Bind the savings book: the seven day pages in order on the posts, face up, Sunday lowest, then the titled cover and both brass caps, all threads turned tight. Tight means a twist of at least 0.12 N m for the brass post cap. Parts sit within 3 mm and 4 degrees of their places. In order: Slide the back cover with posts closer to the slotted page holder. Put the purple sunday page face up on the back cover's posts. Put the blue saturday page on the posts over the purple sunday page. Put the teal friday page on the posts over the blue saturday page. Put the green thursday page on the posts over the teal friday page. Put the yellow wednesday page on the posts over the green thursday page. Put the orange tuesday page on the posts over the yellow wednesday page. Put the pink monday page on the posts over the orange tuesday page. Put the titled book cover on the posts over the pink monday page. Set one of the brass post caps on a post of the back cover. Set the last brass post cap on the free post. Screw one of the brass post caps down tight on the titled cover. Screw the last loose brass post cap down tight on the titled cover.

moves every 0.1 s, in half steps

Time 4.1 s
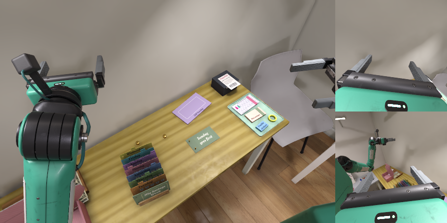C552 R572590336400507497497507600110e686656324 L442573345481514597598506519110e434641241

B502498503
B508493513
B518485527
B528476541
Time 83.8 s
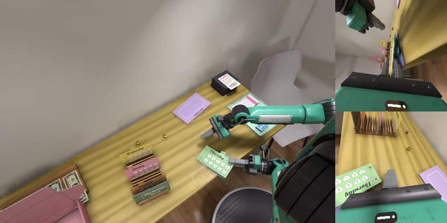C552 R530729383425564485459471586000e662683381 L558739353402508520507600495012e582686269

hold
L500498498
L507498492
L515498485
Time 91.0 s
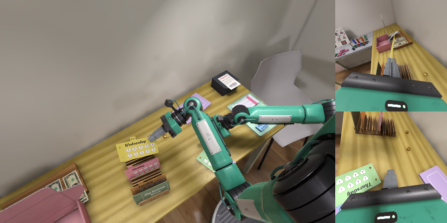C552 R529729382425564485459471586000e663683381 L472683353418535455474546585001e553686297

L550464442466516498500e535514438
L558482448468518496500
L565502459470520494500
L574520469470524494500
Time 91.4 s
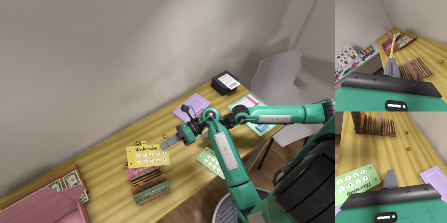C552 R529729382425564485459471586000e663683381 L483680344413529460486564576001e561688282

L582532478472526494500
L586538480475526492500
L586542482475524490500
L585544484475524492500
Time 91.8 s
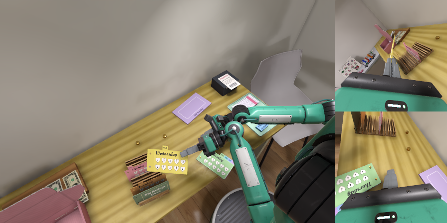C552 R530729382425564485459471586000e663683381 L504689339408528473507580560001e571688265

L585546488474526494500
L585548494474526498500
L586554502476524504500
L587558510475524508500
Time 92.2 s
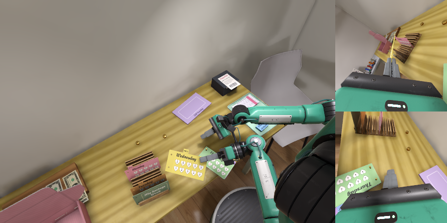C552 R530729382425564485459471586000e662683381 L523701339404523487516590540001e577685254

L589560515473526508500e509496489
L589560517473526510500
L587562518475524510500
L587562518475524510500
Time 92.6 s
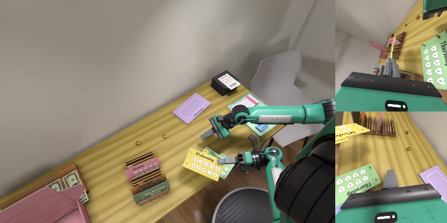C552 R530729382425564485459471586000e662683381 L543715343401514502514597518001e580684253

L589562518475526510500
L583560518477524510500
L573558517477522508500
L553550516484516505500
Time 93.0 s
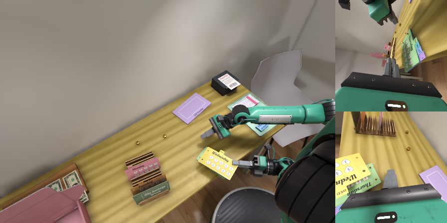C552 R530729382425564485459471586000e662683381 L560728347402508517508600498001e584684258

L531540512490510503500
L513528509494506502500
L502514504
L498504500
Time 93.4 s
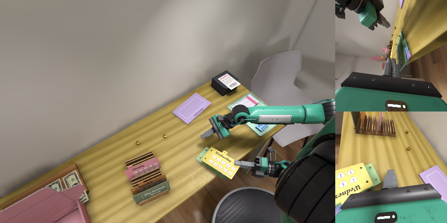C552 R530729383425564485459471586000e662683381 L563734349402507521506600494001e585684263

hold
hold
L500500498
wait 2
L492500505
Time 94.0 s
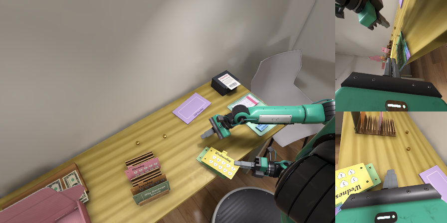C552 R530729382425564485459471586000e662683381 L562734349402508521507600494001e585685263

L485502513500498500500
L481504517
L481506519
L485508511
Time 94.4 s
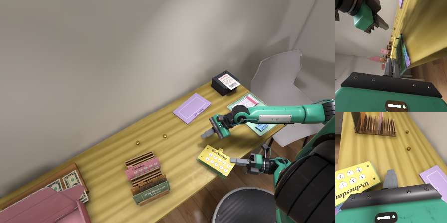C552 R530729383425564485459471586000e662683381 L558735353402508520507600494001e584685266

L494508504
L498510500
L500512500
L500512498
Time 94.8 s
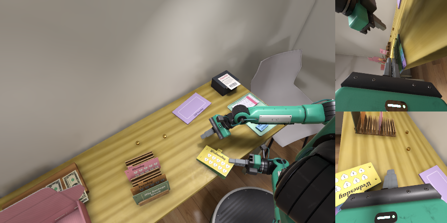C552 R530729382425564485459471586000e662683381 L558738353402508520507600494001e583685268

L500510498
hold
hold
hold
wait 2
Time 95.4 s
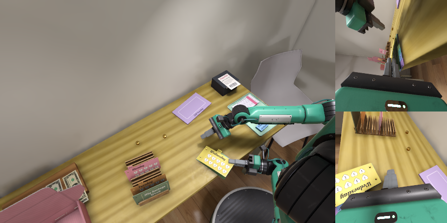C552 R530729382425564485459471586000e662683381 L558739353402508520507600494001e583685269

hold
L500500498500500500511
hold
hold
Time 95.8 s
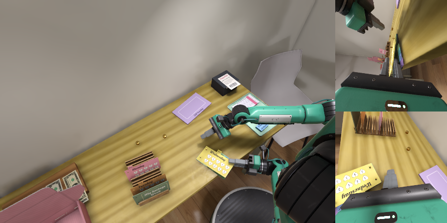C552 R530729383425564485459471586000e662683381 L558739353402508520507600494012e583685269

hold
hold
hold
L509498491
L519496483
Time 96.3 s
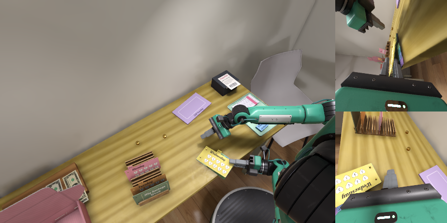C552 R530729383425564485459471586000e662683381 L558739353402508520507600494012e584685269

L526490472
L527480464
L513462459504498500500
L493444461506496500506
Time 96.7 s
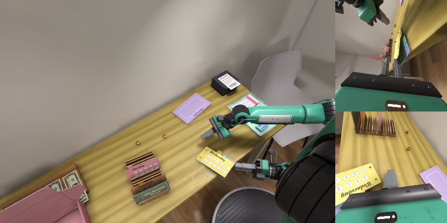C552 R530729382424564485459471586000e662683381 L563733345402508519507600496012e586684261

L466434469512492501500
L441428478520488501500e469502462
L425430485528484502500e470504476
L419436490532480500500e495498484
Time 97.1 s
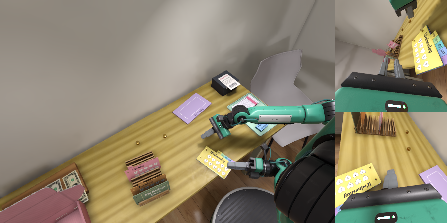C552 R529729382425564485459471586000e662683381 L549718341401505510507599514018e581684252

L418438492532480500500e501498492
L418436492532480502500
L419436490534480502500
L421434490534482502500
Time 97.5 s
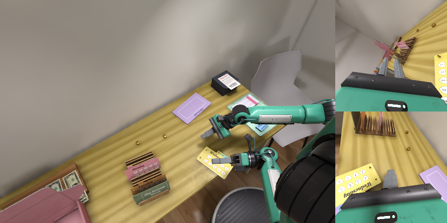C552 R530729382425564485459471586000e662683381 L531704340400504496502592539018e578684251

L426426491532482504500
L438418492532480504500
L446408492532480504500
L451402490532480504500e522502534
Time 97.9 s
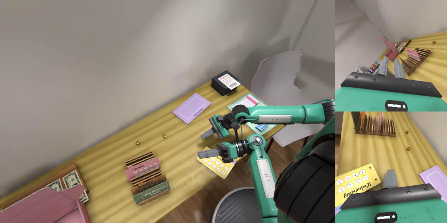C552 R529729382425564485459471586000e662683381 L517685338402504483493580560018e575686254

L453400491532480506500e525502542
L455406491532480506500
L455432491532482504500
L455466491532482500500
